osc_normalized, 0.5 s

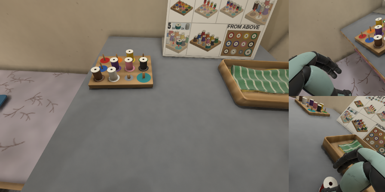R 412 -455 65, -16 35 -92, 90 44 1, 44, tips 13 11 105, 18 67 105, 4 68 105. L 477 366 141, 0 -32 -95, -100 -3 1, 36, tips 13 -15 104, 18 -64 105, 3 -64 105. Base. Head 0 28. Camera 302 -1 315, 60 0 -80, 0 -100 0

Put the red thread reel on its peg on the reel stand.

[-0.007, -0.021, -0.172, 0.000, 0.000, 0.000, -0.09, 0.000, 0.000, 0.000, 0.000, 0.000, 0.000, 0.000, 0.000, 0.000, 0.000, 0.000, 0.000, 0.000, 0.000, 0.000, 0.09, 0.000, 0.000, 0.000, 0.000, 0.000, 0.000, 0.000, 0.000, 0.000, 0.000, 0.000, 0.000, 0.000, 0.000]
